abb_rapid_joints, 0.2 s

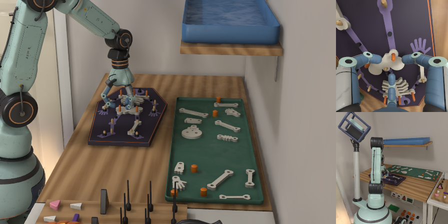R joints -39 -3 122 -15 50 -84, 308 207 37, 3 -3 -100, -66 75 -5, 50, tips 0 -33 135, 28 15 133, -30 17 135. Torso joints 28. Base. Camera 565 -1535 745, -5 92 -38, 100 5 1
MoveAbsJ [-39.1,-2.8,122.0,-14.9,50.4,-83.7], vmax, fine, tool0;
g_MoveTo 50.1;
Set_thumb [0.0,-32.8,134.9];
Set_index [28.2,15.1,133.0];
Set_middle [-30.1,16.7,135.3];
Set_torso [28.0];
Set_base [0.0,0.0,0.0];

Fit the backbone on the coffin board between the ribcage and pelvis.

MoveAbsJ [-36.2,-3.0,118.2,-13.5,53.7,-85.2], vmax, fine, tool0;
g_MoveTo 42.1;
Set_thumb [0.0,-28.9,132.9];
Set_index [24.8,13.8,133.4];
Set_middle [-26.0,14.6,133.2];
Set_base [-0.1,0.2,0.0];
